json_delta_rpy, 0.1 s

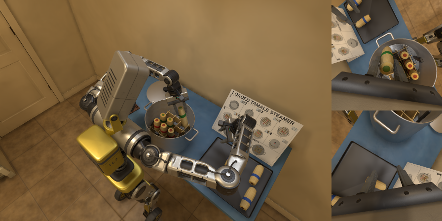R 427 -357 215, 0 39 -92, 69 67 28, 55. L 360 -127 301, 1 -35 -94, -76 61 -23, 36. Base. Camera -181 -513 1109, 47 43 -77, 66 -75 -2

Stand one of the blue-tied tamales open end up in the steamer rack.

{"right": {"position": {"x": 7.6, "y": -16.0, "z": -12.3}, "rotation": {"roll": -3.3, "pitch": -1.8, "yaw": 6.3}}, "left": {"position": {"x": -1.0, "y": 3.1, "z": -2.0}, "rotation": {"roll": 3.5, "pitch": 1.7, "yaw": 6.6}, "grip": 0.29}}
